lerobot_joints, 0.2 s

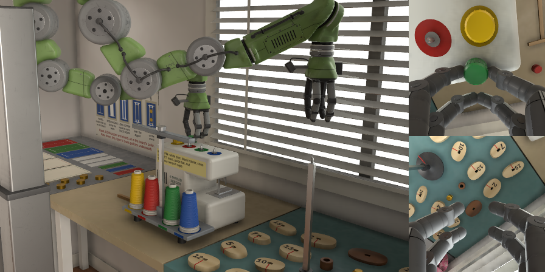R joints 45 33 64 19 111 158 17, 465 -587 391, 0 0 -100, 66 75 0, 30, tips 19 -23 147, 18 23 146, -18 23 146, -18 -23 146. L joints -38 13 49 52 116 152 50, 473 -111 253, 0 0 -100, 25 97 0, 25, tips 18 19 147, 18 -22 147, -18 -4 142, -18 7 142. Torso joints 836. Base. Camera -578 -1281 606, 66 72 -22, 73 -68 1
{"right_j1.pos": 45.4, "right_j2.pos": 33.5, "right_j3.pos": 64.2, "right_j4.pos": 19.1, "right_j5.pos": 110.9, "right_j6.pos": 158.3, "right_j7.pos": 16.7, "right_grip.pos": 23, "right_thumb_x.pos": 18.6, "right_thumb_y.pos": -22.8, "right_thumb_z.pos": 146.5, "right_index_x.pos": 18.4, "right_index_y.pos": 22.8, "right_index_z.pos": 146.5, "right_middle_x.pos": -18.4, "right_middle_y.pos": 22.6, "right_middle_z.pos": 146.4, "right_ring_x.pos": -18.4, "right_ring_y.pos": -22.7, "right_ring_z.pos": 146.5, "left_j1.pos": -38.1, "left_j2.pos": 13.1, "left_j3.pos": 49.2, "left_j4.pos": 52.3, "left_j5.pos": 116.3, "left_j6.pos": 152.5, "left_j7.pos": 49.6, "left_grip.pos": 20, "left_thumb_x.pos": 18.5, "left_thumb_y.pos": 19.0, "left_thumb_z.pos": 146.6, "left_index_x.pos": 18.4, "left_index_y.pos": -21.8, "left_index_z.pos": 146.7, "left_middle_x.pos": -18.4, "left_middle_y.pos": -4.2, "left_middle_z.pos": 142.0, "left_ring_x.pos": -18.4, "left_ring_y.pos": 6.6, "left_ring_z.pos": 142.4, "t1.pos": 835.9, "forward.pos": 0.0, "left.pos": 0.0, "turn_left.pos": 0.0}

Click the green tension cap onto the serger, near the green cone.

{"right_j1.pos": 45.4, "right_j2.pos": 33.5, "right_j3.pos": 64.2, "right_j4.pos": 19.1, "right_j5.pos": 110.9, "right_j6.pos": 158.3, "right_j7.pos": 16.7, "right_grip.pos": 24, "right_thumb_x.pos": 18.6, "right_thumb_y.pos": -22.8, "right_thumb_z.pos": 146.6, "right_index_x.pos": 18.4, "right_index_y.pos": 23.2, "right_index_z.pos": 146.2, "right_middle_x.pos": -18.4, "right_middle_y.pos": 22.5, "right_middle_z.pos": 146.4, "right_ring_x.pos": -18.4, "right_ring_y.pos": -23.0, "right_ring_z.pos": 146.1, "left_j1.pos": -38.1, "left_j2.pos": 13.1, "left_j3.pos": 50.6, "left_j4.pos": 51.4, "left_j5.pos": 115.3, "left_j6.pos": 153.5, "left_j7.pos": 48.7, "left_grip.pos": 8, "left_thumb_x.pos": 18.4, "left_thumb_y.pos": 0.1, "left_thumb_z.pos": 139.1, "left_index_x.pos": 18.4, "left_index_y.pos": 7.6, "left_index_z.pos": 134.3, "left_middle_x.pos": -18.4, "left_middle_y.pos": 10.4, "left_middle_z.pos": 134.3, "left_ring_x.pos": -18.4, "left_ring_y.pos": -7.9, "left_ring_z.pos": 134.8, "t1.pos": 835.9, "forward.pos": 0.2, "left.pos": 0.0, "turn_left.pos": 0.0}
